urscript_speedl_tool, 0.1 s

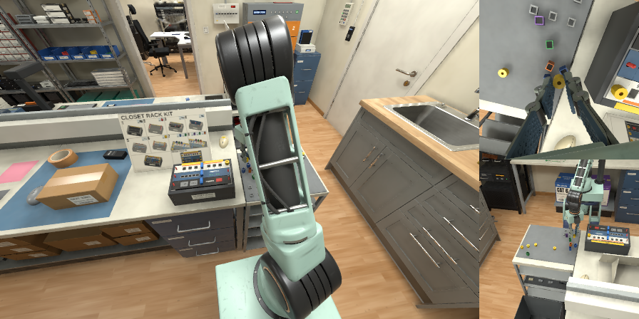R 34 550 541, 0 100 0, -77 0 -64, 19. Base. Camera 676, 0 72 69, 100 0 0

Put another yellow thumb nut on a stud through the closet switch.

speedl(in_tool([-0.006, 0.051, -0.027, 0.00, 0.00, -1.45]), a=5)
rq_move(255)
set_base([0.000, 0.000, 0.00])
